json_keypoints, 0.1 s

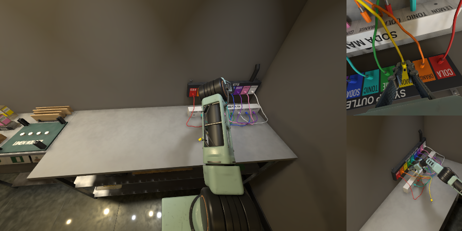R 816 -246 178, 72 4 -70, -6 100 0, 14. Base. Head -4 44. Camera 2 129 755, 72 -5 -69, -7 -100 0
{"arm": {"points": [730.2, -250.4, 262.0, 817.2, -263.0, 178.5, 815.3, -228.7, 178.4]}, "base": [0.0, 0.0, 0.000], "head": [-0.069, 0.767]}

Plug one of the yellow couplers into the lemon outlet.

{"arm": {"points": [734.1, -252.1, 263.0, 820.7, -257.2, 179.5, 819.5, -237.3, 179.4]}, "base": [0.0, -0.2, 0.000], "head": [-0.066, 0.769]}
